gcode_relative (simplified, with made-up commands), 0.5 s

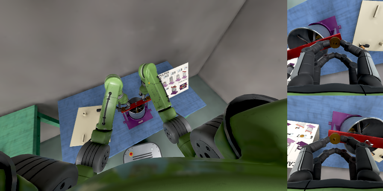R 458 -111 267, 0 1 -100, -43 90 1, 20, tips 17 -18 146, 18 18 146, -18 4 143, -18 -6 143. L 413 62 268, 0 0 -100, 8 100 0, 20, tips 20 18 145, 18 -19 146, -18 -5 143, -18 4 143. Base. Camera 100 -15 903, 50 -11 -86, -21 -98 0

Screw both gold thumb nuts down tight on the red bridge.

T1 G91 G1 X-0.6 Y-0.4 Z-1.1 A0.2 B0.2 C-1.8 S5.2
T2 G91 G1 X1.7 Y-0.8 Z0.4 A0.0 B-0.4 C-2.0 S5.7
